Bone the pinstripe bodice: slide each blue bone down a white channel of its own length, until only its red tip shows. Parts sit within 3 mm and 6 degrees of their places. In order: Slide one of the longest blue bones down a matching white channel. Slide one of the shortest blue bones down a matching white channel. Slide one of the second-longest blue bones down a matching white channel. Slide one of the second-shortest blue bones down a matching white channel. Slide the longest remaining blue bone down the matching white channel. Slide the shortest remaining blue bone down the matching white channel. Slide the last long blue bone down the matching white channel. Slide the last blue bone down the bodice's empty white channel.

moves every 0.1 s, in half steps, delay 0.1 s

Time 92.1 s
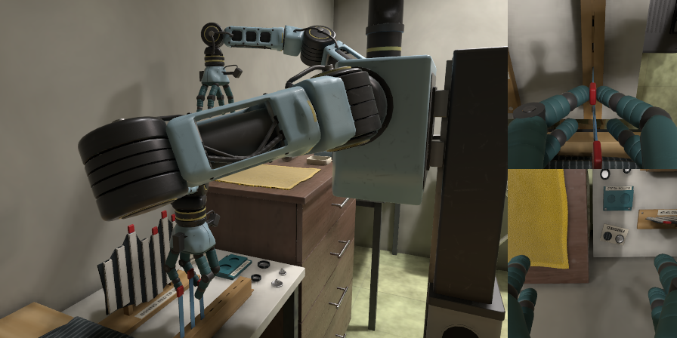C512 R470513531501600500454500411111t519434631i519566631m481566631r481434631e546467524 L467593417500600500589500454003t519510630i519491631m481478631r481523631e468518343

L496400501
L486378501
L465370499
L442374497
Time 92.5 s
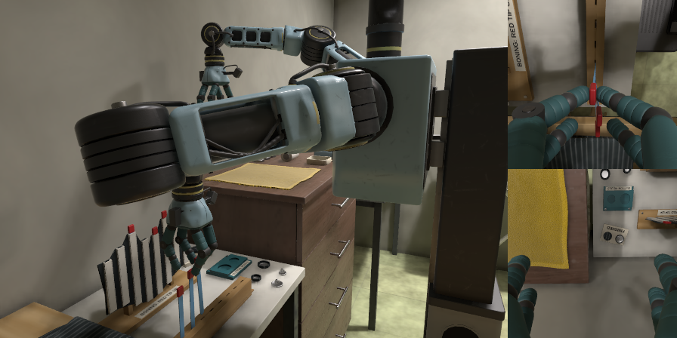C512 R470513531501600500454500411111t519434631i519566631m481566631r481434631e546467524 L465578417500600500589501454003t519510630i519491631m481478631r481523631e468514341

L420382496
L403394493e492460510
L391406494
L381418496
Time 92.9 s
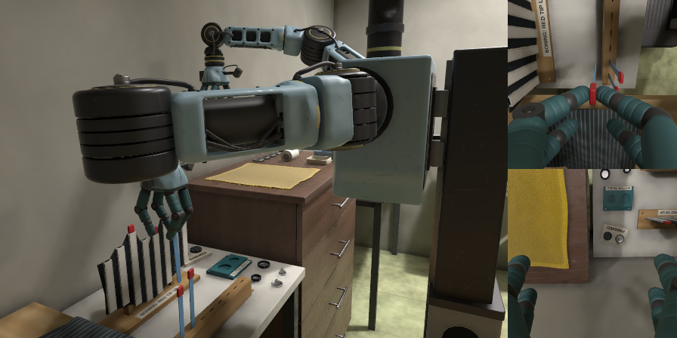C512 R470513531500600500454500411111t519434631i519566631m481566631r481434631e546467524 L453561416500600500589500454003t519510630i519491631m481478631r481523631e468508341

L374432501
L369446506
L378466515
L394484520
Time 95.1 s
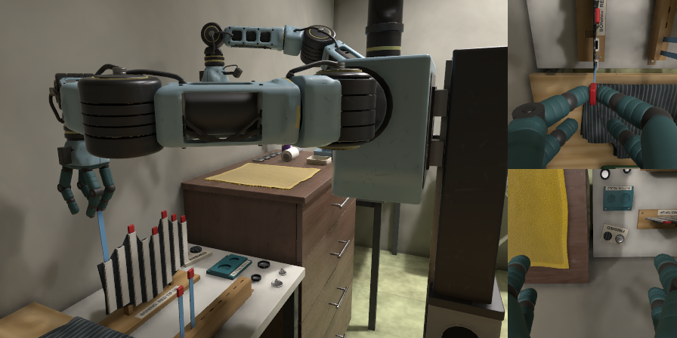C512 R470513531501600500454500411111t519434631i519566631m481566631r481434631e546467524 L417553421500600500589500454003t519510630i519491631m481478631r481523631e461505359

L502504500
hold
hold
hold
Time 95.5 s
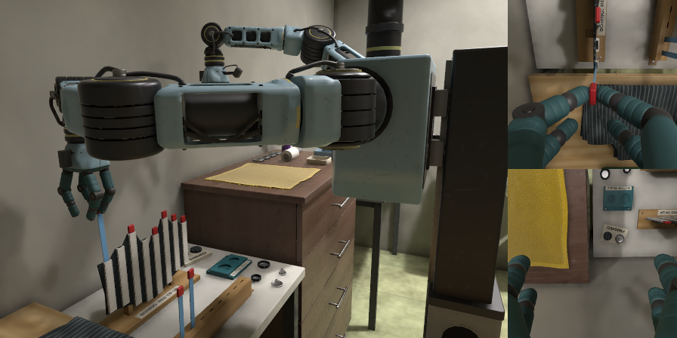C512 R470513531501600500454500411111t519434631i519566631m481566631r481434631e546467524 L417554421500600500589500454003t519510630i519491631m481478631r481523631e461505358

L507524496e498502498
L509550496
L509584494
L507606496
L507612496
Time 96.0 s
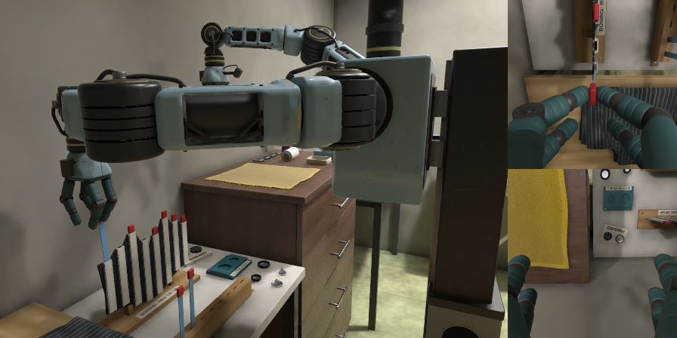C512 R470513531501600500454500411111t519434631i519566631m481566631r481434631e546467524 L418560421500600500589500454003t519510630i519491631m481478631r481523631e461507357

L505604497
L504580499
L504556499
L504532499
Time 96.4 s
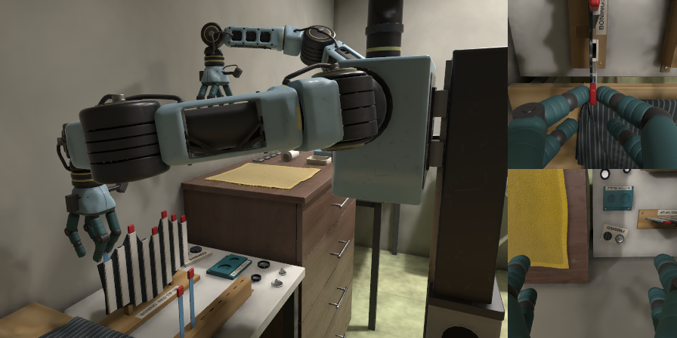C512 R470513531501600500454500411111t519434631i519566631m481566631r481434631e546467524 L418576421500600500589500454003t519510630i519491631m481478631r481523631e461513358

hold
hold
hold
hold
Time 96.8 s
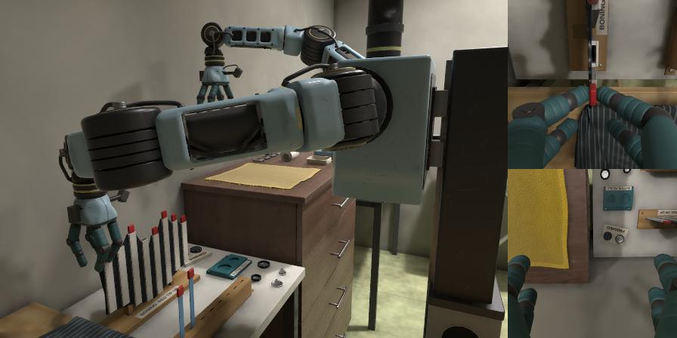C512 R470513531500600500454500411111t519434631i519566631m481566631r481434631e546467524 L418580421500600500589500454003t519510630i519491630m481478631r481523631e462514358

L502498500t500500501i500500501
L502490500i500500501
L504464499t500501500i500499500m500499500r500501500
L512436498t500503499i500497499m500496500r500504500e498470492
L545426489t500505499i500495499m500494500r500506500
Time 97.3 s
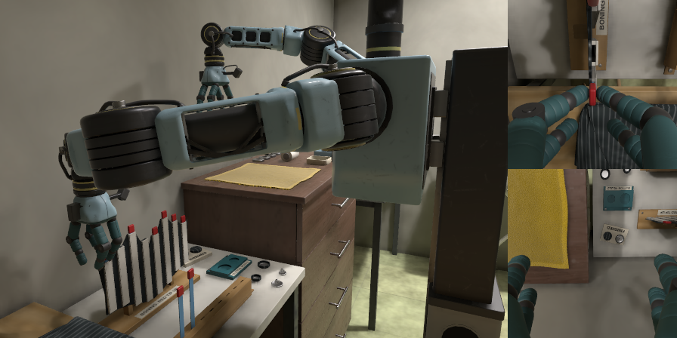C512 R470513531501600500454500411111t519434631i519566631m481566631r481434631e546467524 L418578421500600500589500454005t519511631i519490631m481477631r481523631e462514358

L583434479t500510500i500489500m500496500r500504500
L616458468t500509501m500501500r500498500
L634480465m500504500r500495500
L643498463i500496500
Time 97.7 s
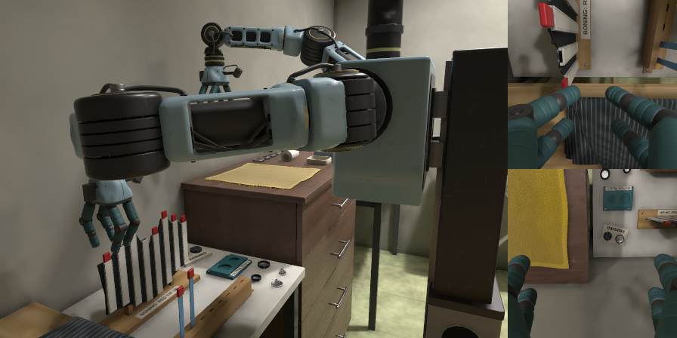C512 R470513531501600500454500411111t519434631i519566631m481566631r481434631e546468524 L430568418499600500589501454024t519520631i519480631m481474631r481526631e463510350

L647510462i500498500m500503500
L645524462t500501500
L638536464
L609554472e524512467
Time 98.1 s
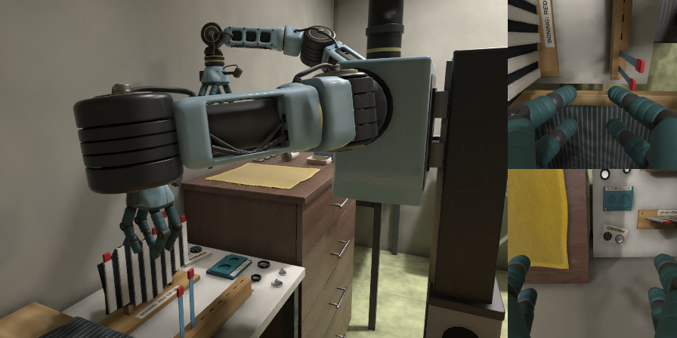C512 R470513531501600500454500411111t519434631i519566631m481566631r481434631e546468523 L451570412499600500589501454029t519522631i519478631m481477631r481522631e469510339

L576568480e513514485
L543566489
L522556496
L510534498
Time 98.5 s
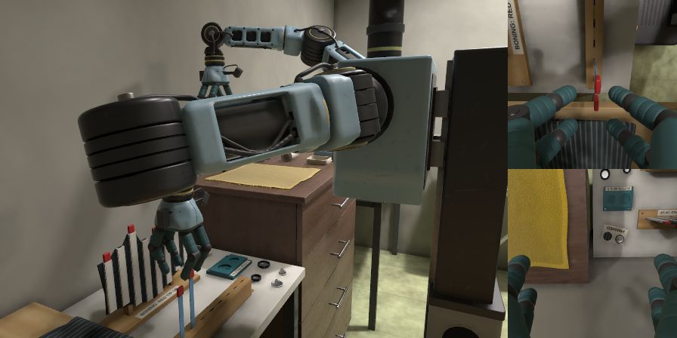C512 R470513531501600500454500411111t519434631i519566631m481566631r481434631e546468524 L463580409499600500589501454029t519523631i519478631m481478631r481522631e472512334

hold
hold
hold
hold
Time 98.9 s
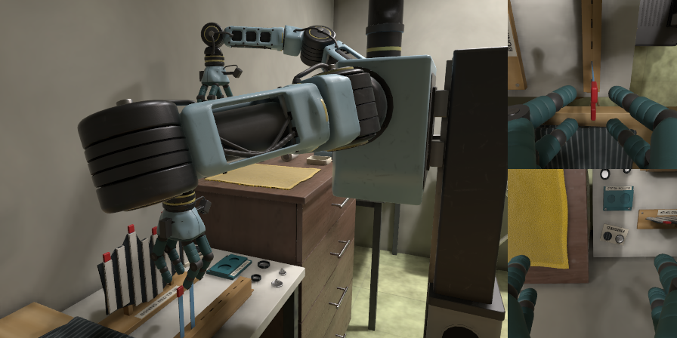C512 R470513531501600500454500411111t519434631i519566631m481566631r481434631e546467524 L463583409500600500589500454029t519523631i519478631m481478631r481522631e472513334

hold
Lt500487500i500508501
hold
Li500509500
Li500508499
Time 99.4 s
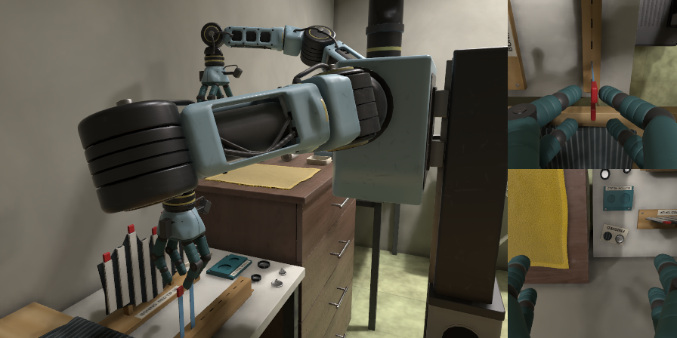C512 R470513531501600500454500411111t519434631i519566631m481566631r481434631e546468524 L463583409500600500589500454012t519512631i519484632m481478631r481522631e472513334

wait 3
Li500503500
Lt500499500i500504500
Li500505500
Lt500498500i500505499
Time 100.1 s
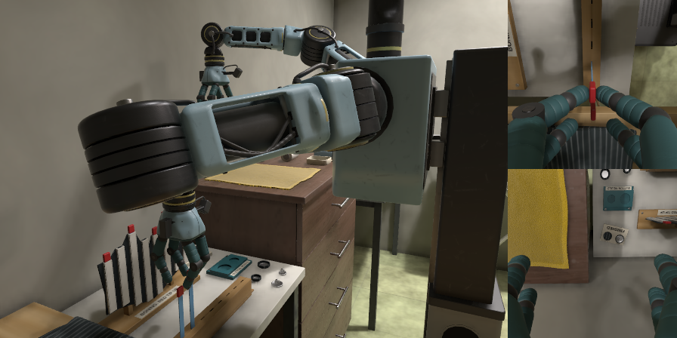C512 R470513531501600500454500411111t519434631i519566631m481566631r481434631e546467524 L463583409500600500589500454004t519510631i519490632m481478631r481522631e472513334

Li500504498
Lt500496499i500503497
Lt500496498i500502497
L502494500t500496498i500501497
L502468500
L500434502
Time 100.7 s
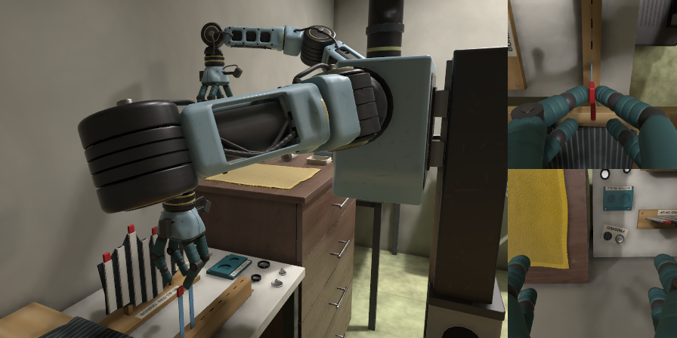C512 R470513531501600500454500411111t519434631i519566631m481566631r481434631e546468524 L463583409500600500589500454003t519508631i519489631m481478631r481522631e472513334

L495398507
L489374515
L478364531
L467366548e463462550
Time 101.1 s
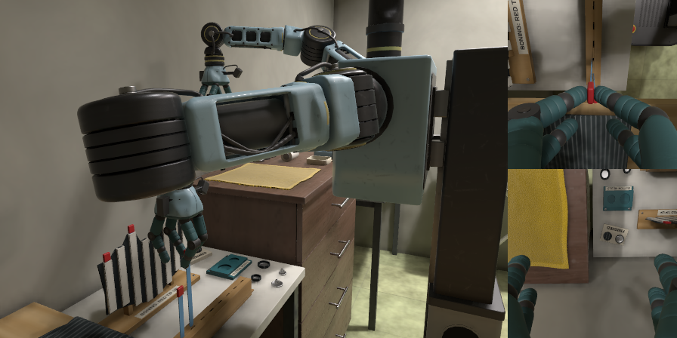C512 R470513531501600500454500411111t519434631i519566631m481566631r481434631e546467524 L463571410500600500589500454003t519508630i519489630m481478631r481522631e472510334

L458372564e458460572
L451380577e453458591
L440390588e455458601
L434404595
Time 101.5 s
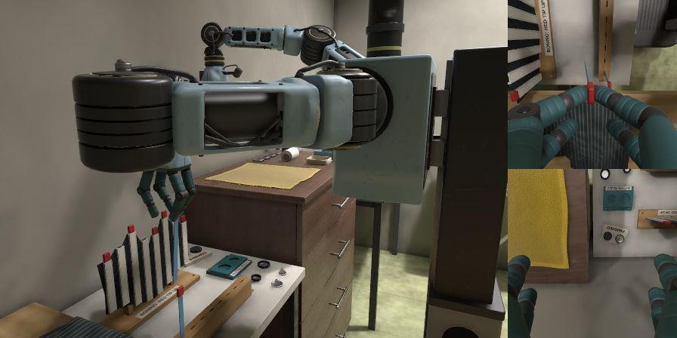C512 R470513531501600500454500411111t519434631i519566631m481566631r481434631e546467524 L456551418500600500589500454003t519508630i519489630m481478631r481522631e467504343

L422422600
L415442601
L414468591
L420492576
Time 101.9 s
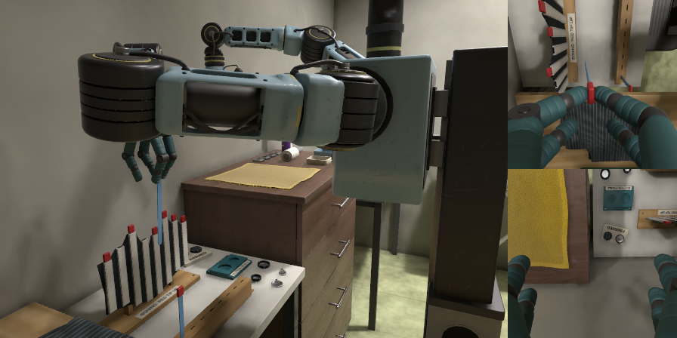C512 R470513531500600500454500411111t519434631i519566631m481566631r481434631e546467524 L445538433501600500589499454003t519508630i519489630m481478631r481522631e461499360

L435508552
L451516532
L471514516
hold
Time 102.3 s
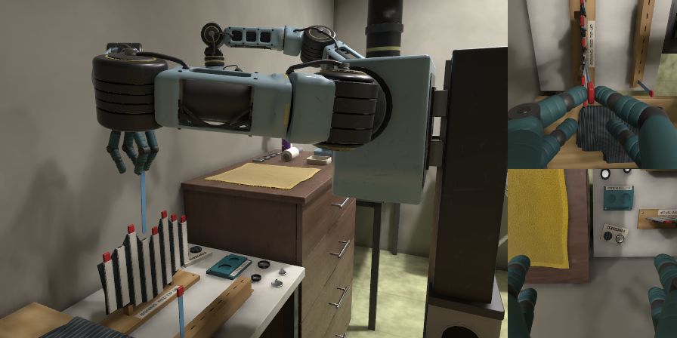C512 R470513531500600500454500411111t519434631i519566631m481566631r481434631e546467524 L433537443501600499589499454003t519508630i519489630m481478631r481522631e459498373

hold
hold
L502500500
hold
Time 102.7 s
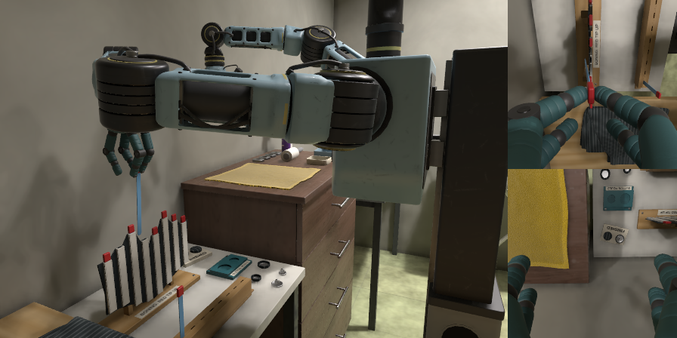C512 R470513531500600500454500411111t519434631i519566631m481566631r481434631e546467524 L431538444500600500589500454003t519508630i519489630m481478631r481522631e459498374

hold
L507500496
L511502496
L515504493
L515504493
L515504493
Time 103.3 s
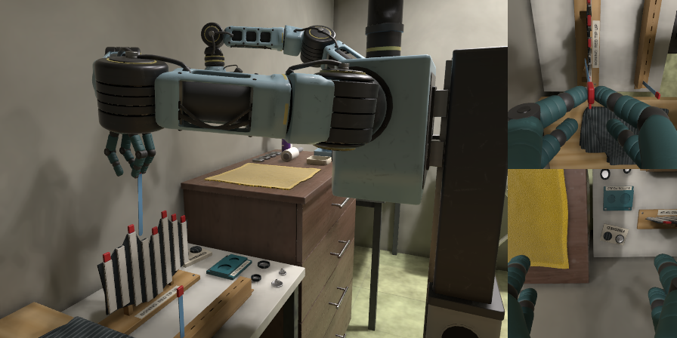C512 R470513531501600500454500411111t519434631i519566631m481566631r481434631e546467524 L432539444500600500589500454003t519508630i519489630m481478631r481522631e459499373

L513506493
L509510496
L505514497
L502514498
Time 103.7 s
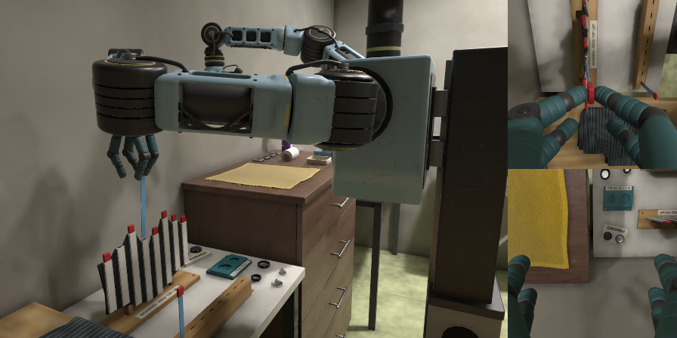C512 R470513531500600500454500411111t519434631i519566631m481566631r481434631e546467524 L434540443500600500589500454003t519508630i519489630m481478631r481522631e459499372

L502512498
L502508500
hold
hold
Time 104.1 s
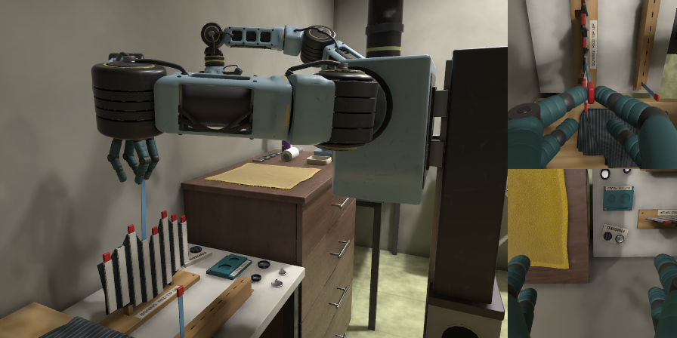C512 R470513531501600500454500411111t519434631i519566631m481566631r481434631e546467524 L434542443500600500589500454003t519508630i519489630m481478631r481522631e459500371

hold
L496514501e499502506
L491532504e500504508
L485568507
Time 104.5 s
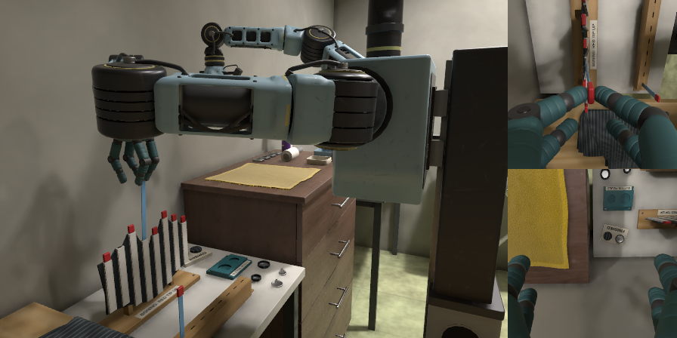C512 R470513531500600500454500411111t519434631i519566631m481566631r481434631e546467524 L434543443500600500589500454003t519508630i519489630m481478631r481522631e459500372

L483600508
L487624507
L493636504
L500630500
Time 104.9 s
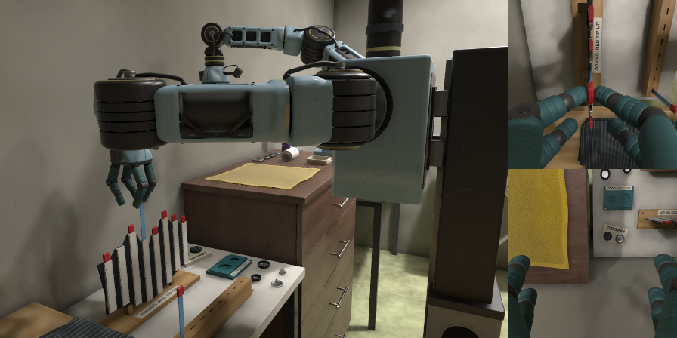C512 R470513531500600500454500411111t519434631i519566631m481566631r481434631e546467524 L431558444500600500589500454003t519508630i519489630m481478631r481522631e459505373

L504616497
L504588497
L502560498
L502534500
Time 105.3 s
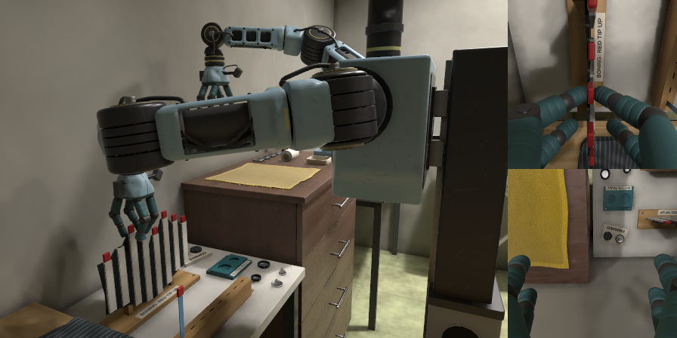C512 R470513531500600500454500411111t519434631i519566631m481566631r481434631e546467524 L431575444500600500589500454003t519508630i519489630m481478631r481522631e459513373

hold
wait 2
L502498498t500501500i500501501
L502490498
L502462500i500499500m500499500r500501500e498480500
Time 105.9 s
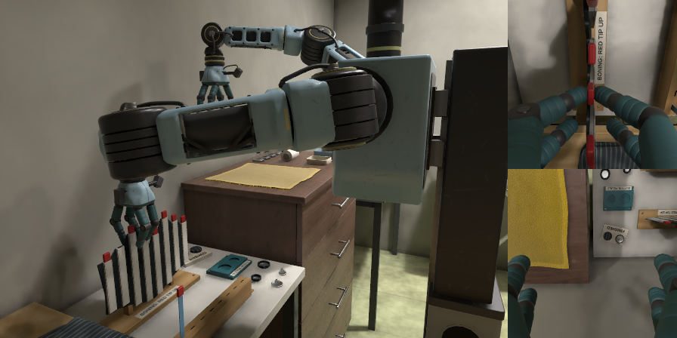C512 R470513531500600500454500411111t519434631i519566631m481566631r481434631e546467524 L431578444500600500589500454004t519508630i519489630m481478631r481522631e460515374

L504430497t500502500i500497499m500496500r500504500e496464499
L513404483t500504500i500495499m500494500r500506500
L527400462t500513500i500492500r500504500
L547432431i500492501m500501500r500499500
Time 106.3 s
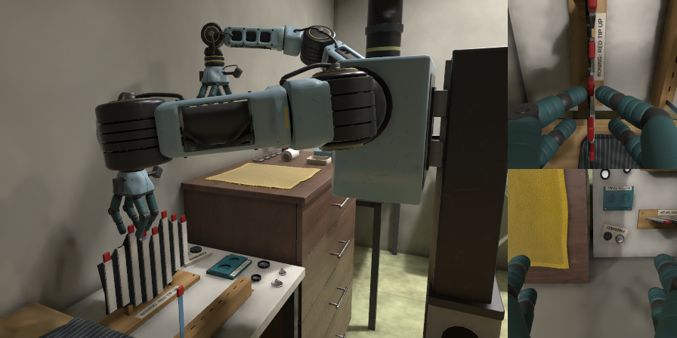C512 R470513531501600500454500411111t519434631i519566631m481566631r481434631e546467524 L431570444500600500589500454009t519511631i519486630m481475631r481525631e459511372

L564474405m500505500r500496500
L577514386
L581536377m500503500
L585548375
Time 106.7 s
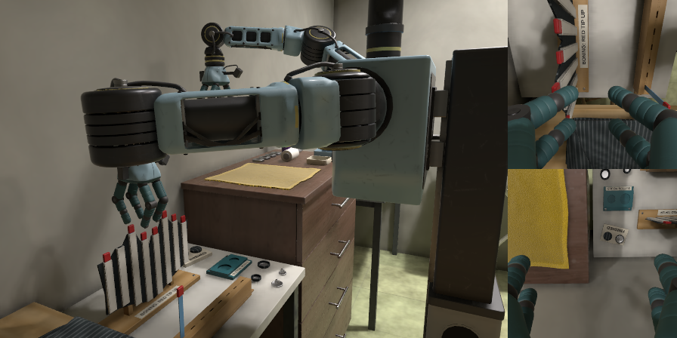C512 R470513531501600500454500411111t519434631i519566631m481566631r481434631e546467524 L439563432499600501589501454027t519522631i519479631m481476631r481524631e461508358

L585552376
L584560381
L579570388
L562580414
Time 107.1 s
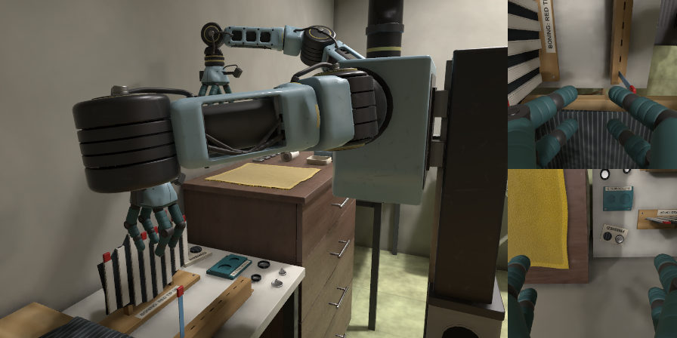C512 R470513531501600500454500411111t519434631i519566631m481566631r481434631e546468524 L451571413499600501589501454028t519522631i519479631m481477631r481523631e469511338

L543586440
L524576469e513508485
L513560485
L505536495
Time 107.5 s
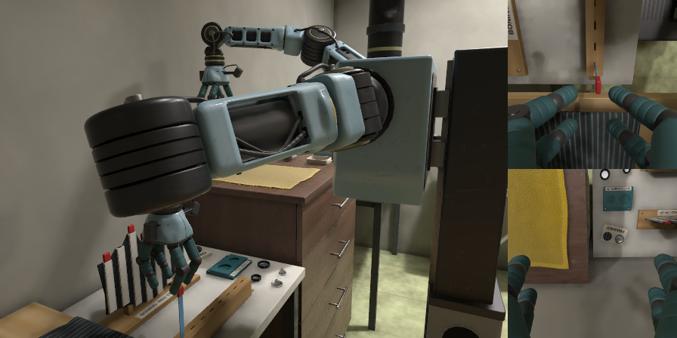C512 R470513531500600500454500411111t519434631i519566631m481566631r481434631e546468524 L459584402500600500589500454028t519522631i519479631m481477631r481523631e476513329

hold
L504506499
hold
hold
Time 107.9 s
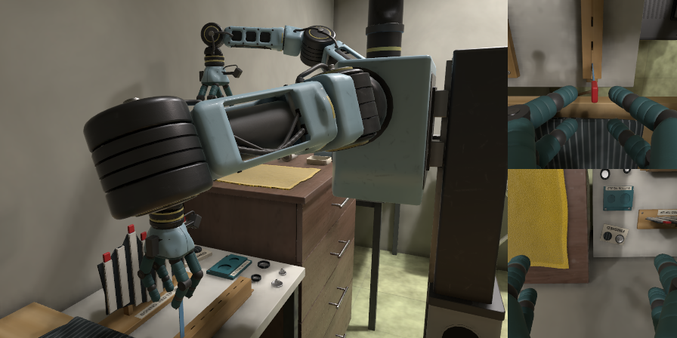C512 R470513531501600500454500411111t519434631i519566631m481566631r481434631e546468524 L459588401500600500589500454028t519522631i519479631m481477631r481523631e476513329

hold
Lt500493501i500508501
Lt500487501
Li500509501
Li500507500
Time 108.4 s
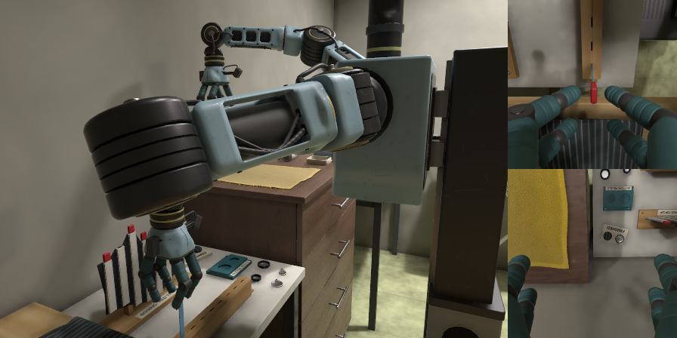C512 R470513531501600500454500411111t519434631i519566631m481566631r481434631e546468524 L460588401500600500589500454017t519516632i519483632m481477631r481523631e476513329

hold
hold
Lt500500499i500502499
Lt500499499i500503499
Lt500499498i500504498
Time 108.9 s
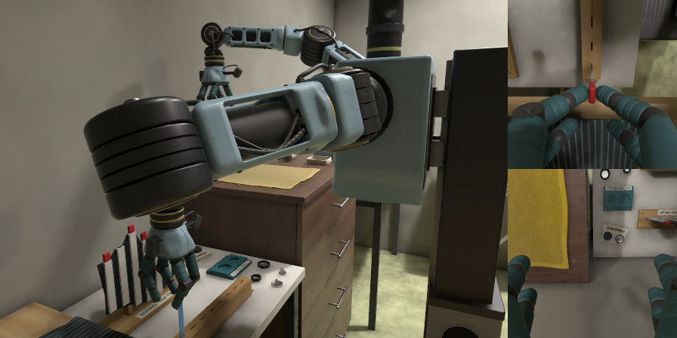C512 R470513531501600500454500411111t519434631i519566631m481566631r481434631e546468524 L460588401500600500589500454005t519510631i519490632m481477631r481523631e476513329

Lt500498499i500504498
Li500504498
Lt500497500
hold
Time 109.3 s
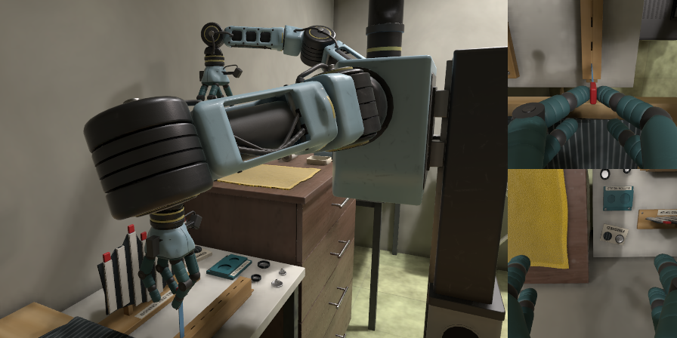C512 R470513531501600500454500411111t519434631i519566631m481566631r481434631e546468524 L460588401500600500589500454003t519510631i519491631m481477631r481523631e476513329

Lt500496500i500503499
L502494500
L502468500
L500436502
L497402505
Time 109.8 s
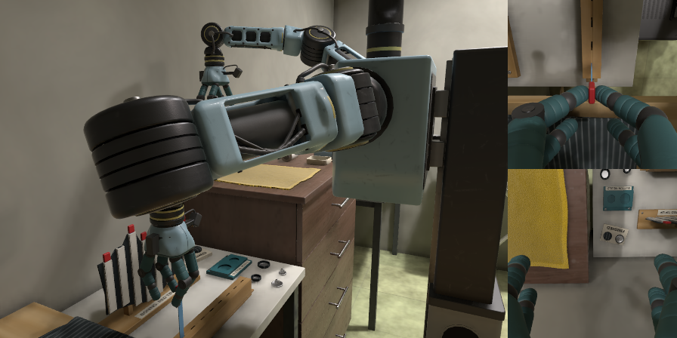C512 R470513531501600500454500411111t519434631i519566631m481566631r481434631e546468524 L459586401500600500589500454003t519509632i519490631m481477631r481523631e476513329

L490380510
L476370521
L462370532
L446376546
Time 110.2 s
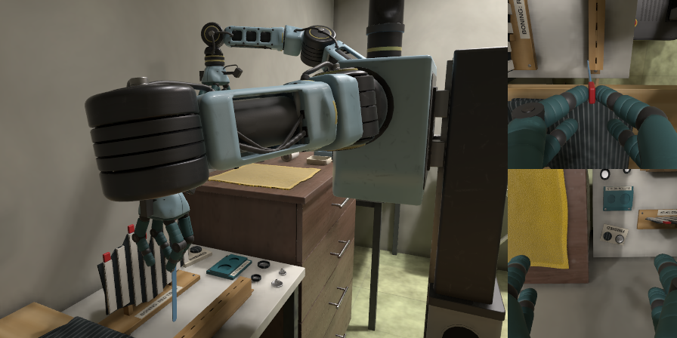C512 R470513531500600500454500411111t519434631i519566631m481566631r481434631e546468524 L457569403500600500589501454003t519509632i519490631m481477631r481523631e476509329

L436384556
L425394564e447470582
L416406570e447466592
L409420576
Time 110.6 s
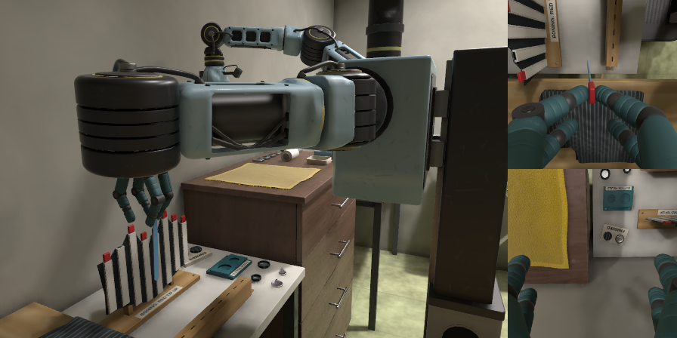C512 R470513531501600500454500411111t519434631i519566631m481566631r481434631e546468524 L447551412500600500589500454003t519509632i519490631m481477631r481523631e470505337

L403436577
L406454570
L412472559
L432488545
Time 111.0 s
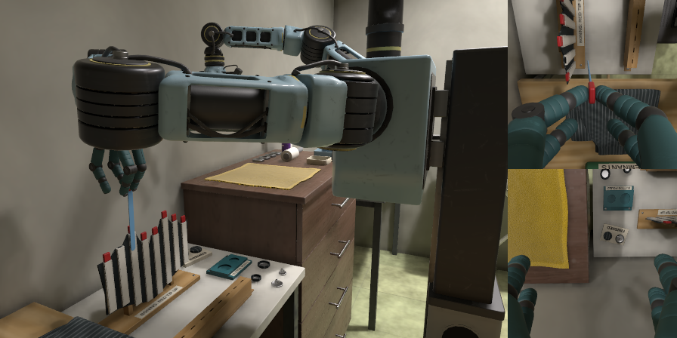C512 R470513531500600500454500411111t519434631i519566631m481566631r481434631e546467524 L432542423501600500589499454003t519509632i519490631m481477631r481523631e463501352

L449496531
L471500516
hold
hold
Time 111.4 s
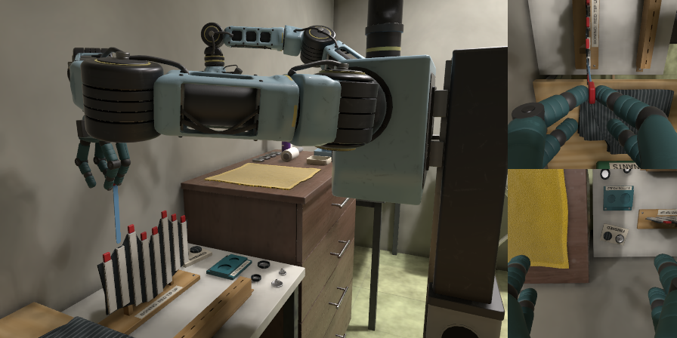C512 R470513531500600500454500411111t519434631i519566631m481566631r481434631e546467524 L424541428501600500589499454003t519509632i519490631m481477631r481523631e460500362

hold
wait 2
L506502499
L510504498
L512508498
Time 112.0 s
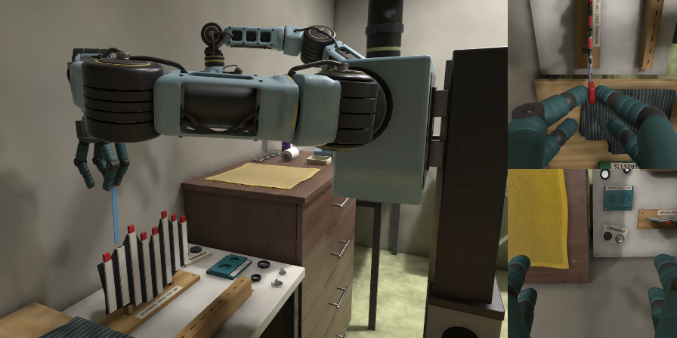C512 R470513531501600500454500411111t519434631i519566631m481566631r481434631e546467524 L423541428500600500589500454003t519509632i519490631m481477631r481523631e460500362

L510510498
L508512498
L504514499
L504514499
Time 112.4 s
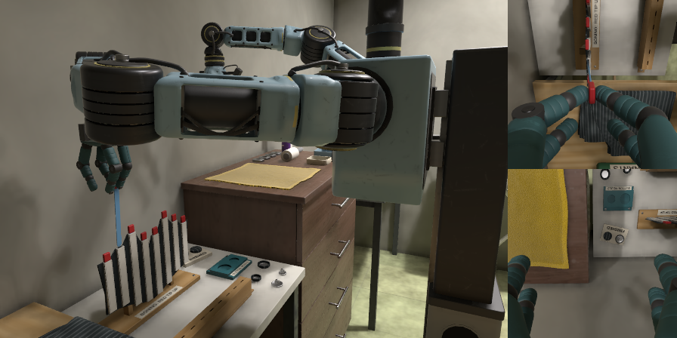C512 R470513531500600500454500411111t519434631i519566631m481566631r481434631e546467524 L425543428500600500589500454003t519509632i519490631m481477631r481523631e460501361

L504512497
hold
hold
L502500500
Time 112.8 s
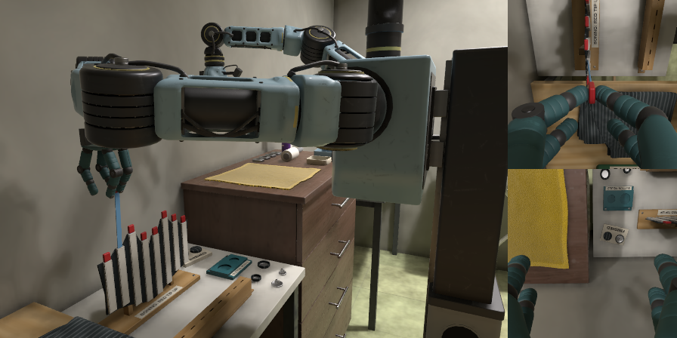C512 R470513531501600500454500411111t519434631i519566631m481566631r481434631e546467524 L425545428500600500589500454003t519509632i519490631m481477631r481523631e460502361

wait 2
L498510502
L495528503
L491558504
L491588504e497526507
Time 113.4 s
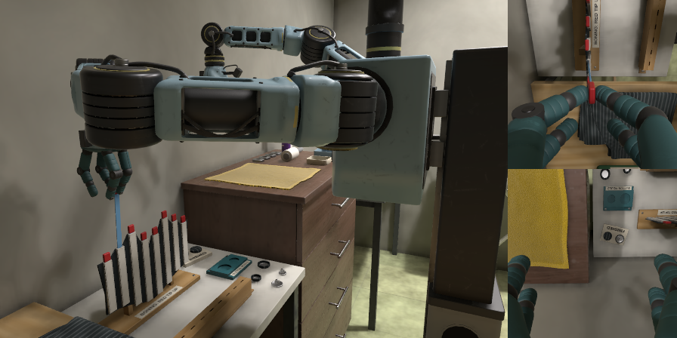C512 R470513531500600500454500411111t519434631i519566631m481566631r481434631e546467524 L424546428500600500589500454003t519509632i519490631m481477631r481523631e460502361

L492608502
L496616501
L500610500
L504598499
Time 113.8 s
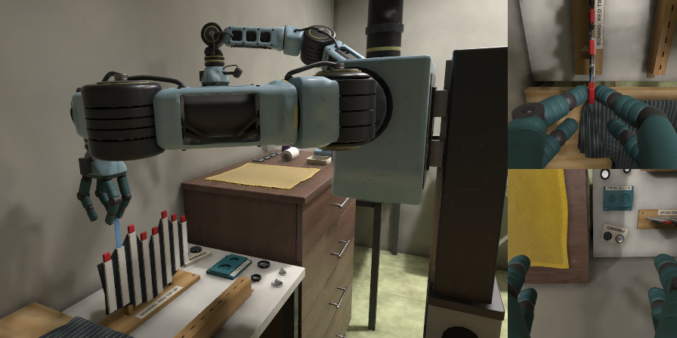C512 R470513531500600500454500411111t519434631i519566631m481566631r481434631e546467524 L422561429500600500589500454003t519508632i519490631m481477631r481523631e460507362

L504574499
L504552499
L502530500
hold
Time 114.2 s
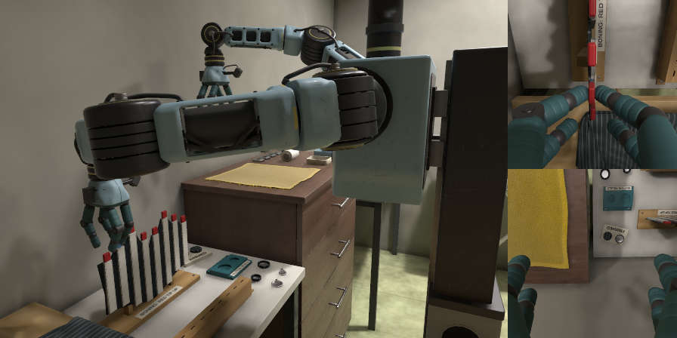C512 R470513531500600500454500411111t519434631i519566631m481566631r481434631e546467524 L422574429500600500589500454003t519509632i519490631m481477631r481523631e460512362

hold
hold
hold
L502498500t500501499i500501500
L502492500t500501500i500501500
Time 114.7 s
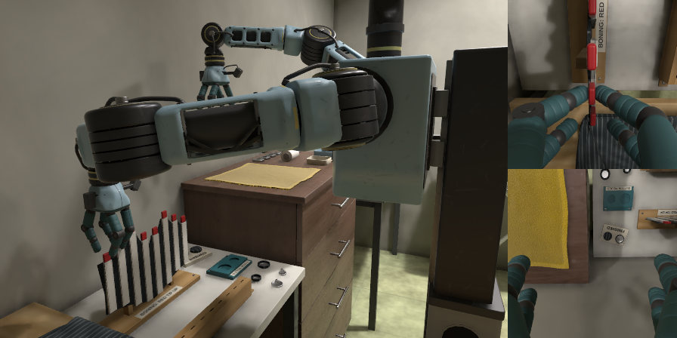C512 R470513531500600500454500411111t519434631i519566631m481566631r481434631e546467524 L422576429500600500589500454003t519509632i519490631m481477631r481523631e460513362

L502468500i500499500m500499500r500501500
L504440499t500502500i500497500m500496500r500504500
L505410497t500504500i500495500m500494500r500506500
L509390496t500521499i500482500m500484500r500515500e497454496
